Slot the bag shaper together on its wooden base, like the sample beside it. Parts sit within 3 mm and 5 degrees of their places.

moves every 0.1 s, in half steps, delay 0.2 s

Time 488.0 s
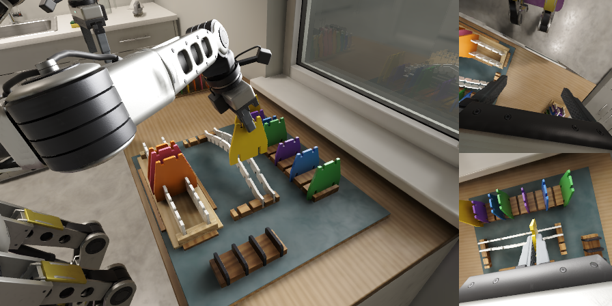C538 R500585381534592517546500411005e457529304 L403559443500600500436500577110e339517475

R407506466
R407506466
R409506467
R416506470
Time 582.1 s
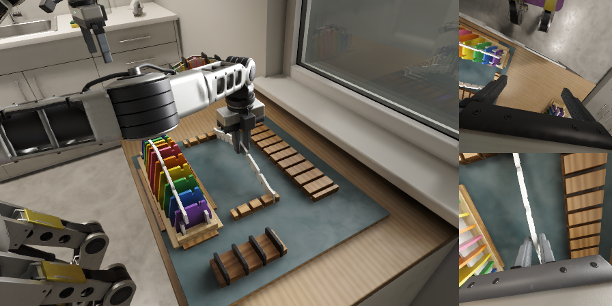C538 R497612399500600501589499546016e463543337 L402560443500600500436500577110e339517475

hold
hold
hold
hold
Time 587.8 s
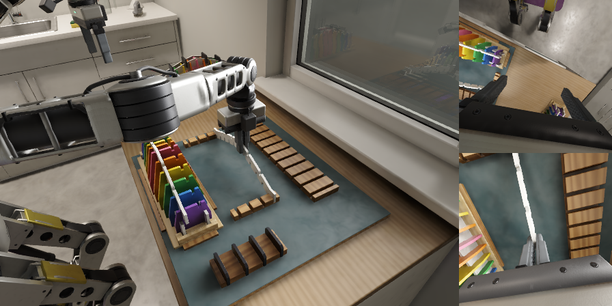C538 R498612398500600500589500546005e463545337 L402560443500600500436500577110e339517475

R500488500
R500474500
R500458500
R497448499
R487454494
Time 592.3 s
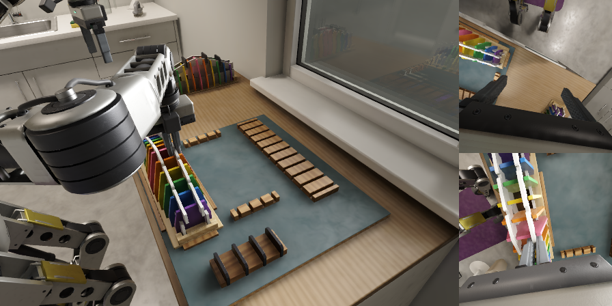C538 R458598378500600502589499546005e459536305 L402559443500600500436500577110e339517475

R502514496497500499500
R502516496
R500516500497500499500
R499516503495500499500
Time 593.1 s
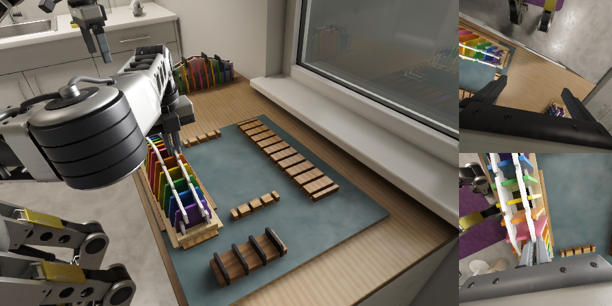C538 R458598378501600500589499546005e460535307 L402559443500600500436500577110e339517475

hold
R500508500
R501502497
R502500496
R503500494
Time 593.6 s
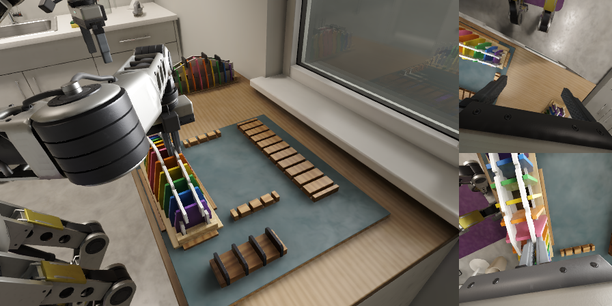C538 R458598378502600498589499546005e460535308 L402559443500600500436500577110e339517475

R503500494
R505502493500500500500
R505506493
R503510494
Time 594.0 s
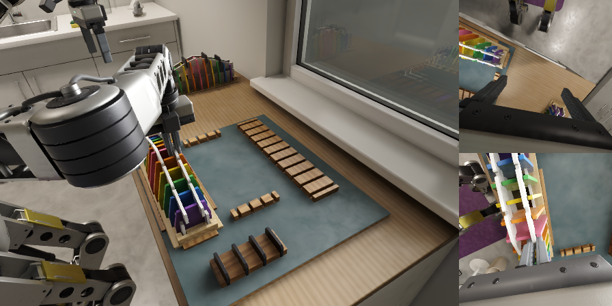C538 R458598378502600499589499546005e460535307 L402559443500600500436500577110e339517475

R503514494
R502518496497500499500
R500516500495500499500
R499512503495500499500
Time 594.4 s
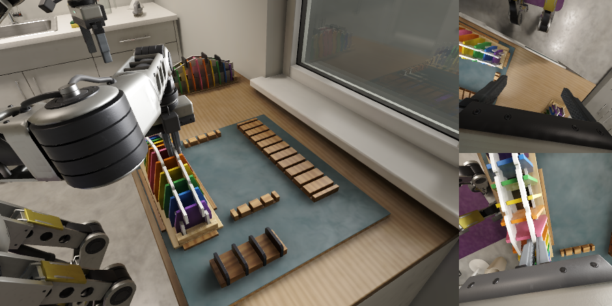C538 R458598378502600499589499546005e460536306 L402559443500600500436500577110e339517475

R498508504496500498500e502492515
R499508503495500499500
hold
hold
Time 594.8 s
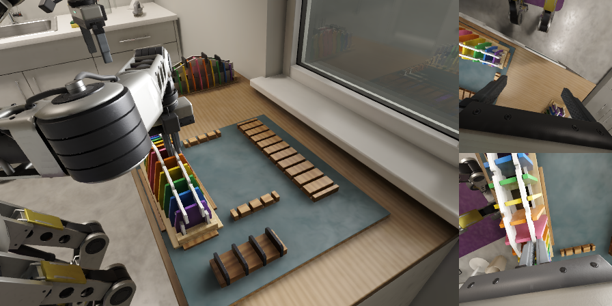C538 R458599378503600496589499546005e460535309 L402559443500600500436500577110e339517475

R498508501497500499511
hold
hold
hold
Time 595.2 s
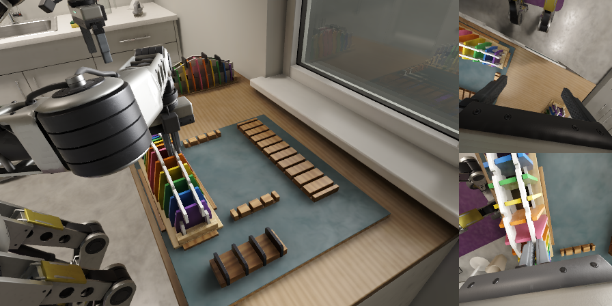C538 R458599378503600496589499546005e460534309 L402559443500600500436500577110e339517475

R500494500
R500474500
R500452500
R502442496
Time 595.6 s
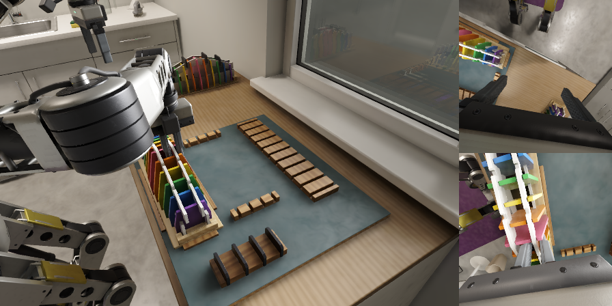C538 R457600378503600494589500546016e460534310 L402559443500600500436500577110e339517475

R506448490
R514478471
R524506449503500501500
R533522428
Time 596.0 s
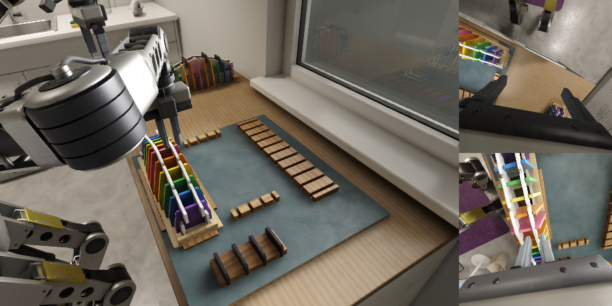C538 R458589377503600495589499546016e459531308 L402559443500600500436500577110e339517475

R538528414
R541530410501500502500
R541530410
R541528410503500501500
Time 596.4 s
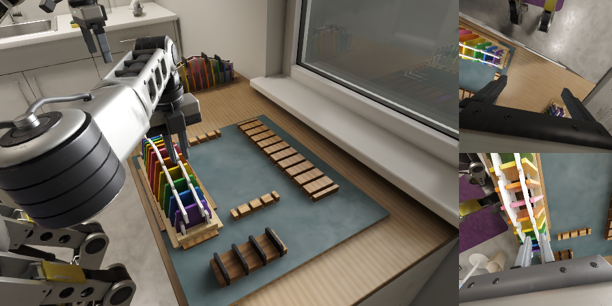C538 R464592363503600496589499546016e455537294 L402559443500600500436500577110e339517475

R541528410503500501500
R543528411501500502500
R543528411501500502500
R540528413503500501500
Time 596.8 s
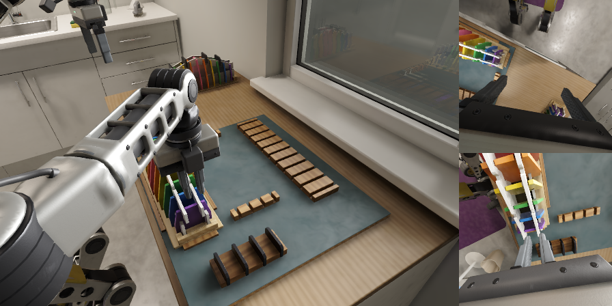C538 R473599344502600498589499546016e446546278 L402559443500600500436500577110e339517475

R537530419
R528542440500500500500
R518554462500500500500e486512492
R508550482e494508497
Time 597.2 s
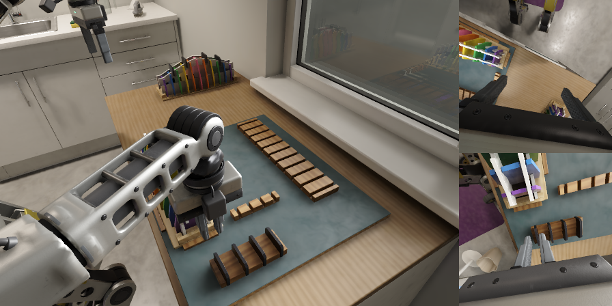C538 R482605325500600500589500546016e437551269 L402559443500600500436500577110e339517475

R502536496e498504501
R499518503e501502502
R501506502
hold
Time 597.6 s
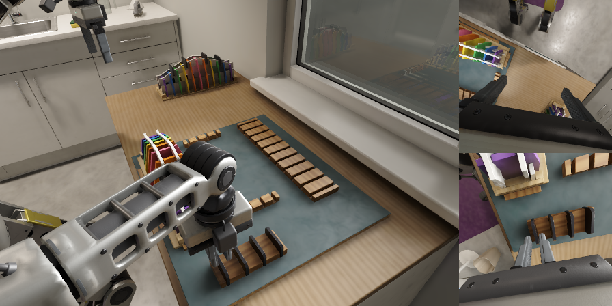C538 R484615320500600500589500546016e435553268 L402559443500600500436500577110e339517475

hold
R497508499
R496518500
R497522499501502502500
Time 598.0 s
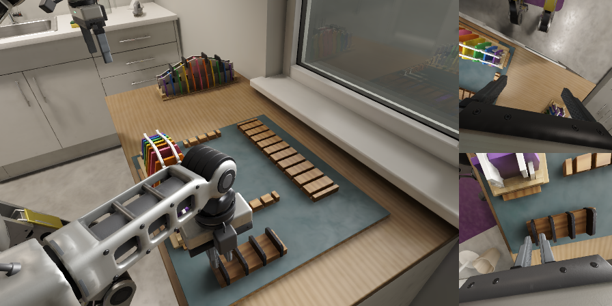C538 R485616320501600500589499546016e435553268 L402560443500600500436500577110e339517475

R500520500
R501516502500500500500
R501510502500500500484
R500504500500500500500
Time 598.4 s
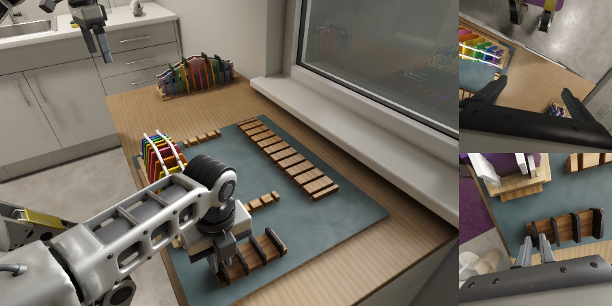C538 R484620320500600500589500545016e436553268 L402560443500600500436500577110e339517475

hold
hold
hold
R500490500
R499476498
